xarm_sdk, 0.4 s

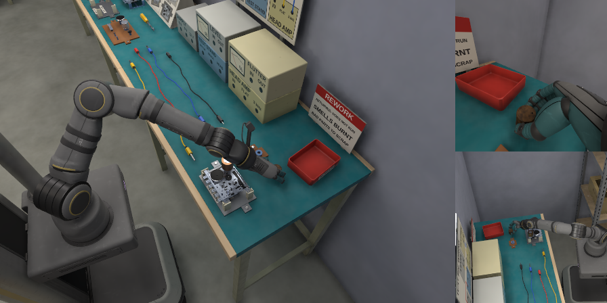R 624 -93 24, 57 22 -79, 36 -93 0, 26, tips 13 17 105, 18 56 106, 3 56 106. Base. Camera 312 -489 757, 22 56 -80, 93 -37 0
arm.set_servo_cartesian([623.7, -93.5, 24.3, 179.9, -37.4, 20.9])
arm.set_gripper_position(273)
arm.move_thumb(12.9, 17.5, 104.7)
arm.move_index(17.7, 56.3, 105.5)
arm.move_middle(3.4, 55.7, 105.6)
base.move(0.0, 0.0, 0.0)

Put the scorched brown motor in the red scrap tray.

arm.set_servo_cartesian([626.4, -93.7, 51.4, 180.0, -37.4, 19.4])
arm.set_gripper_position(113)
arm.move_thumb(13.4, 26.0, 103.5)
arm.move_index(17.7, 52.3, 104.5)
arm.move_middle(3.5, 52.0, 104.8)
